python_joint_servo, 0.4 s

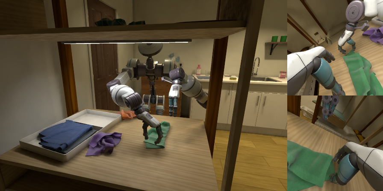R joints 108 6 -72 47 90 -62 -36, 937 145 876, 0 0 -100, 34 94 0, 51, tips 22 23 153, 30 94 154, 6 94 154. L joints 81 42 -30 113 42 -99 39, 763 254 1000, 1 0 -100, -100 -4 -1, 118, tips 21 11 153, 30 -127 154, 6 -128 154. Torso joints 379. Base. Camera 1790 268 1383, -94 -19 -27, -20 98 0
right.servo_j([1.893, 0.098, -1.253, 0.828, 1.564, -1.082, -0.625])
right.gripper.move(0.051)
right.move_thumb(0.022, 0.023, 0.153)
right.move_index(0.030, 0.094, 0.154)
right.move_middle(0.006, 0.094, 0.154)
left.servo_j([1.415, 0.742, -0.524, 1.978, 0.741, -1.736, 0.687])
left.gripper.move(0.118)
left.move_thumb(0.021, 0.011, 0.153)
left.move_index(0.030, -0.127, 0.154)
left.move_middle(0.006, -0.128, 0.154)
torso.move(0.379)
base.move(0.000, 0.000, 0.000)

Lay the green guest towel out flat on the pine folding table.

right.servo_j([1.884, 0.106, -1.267, 0.858, 1.534, -1.058, -0.614])
left.move_index(0.030, -0.127, 0.155)
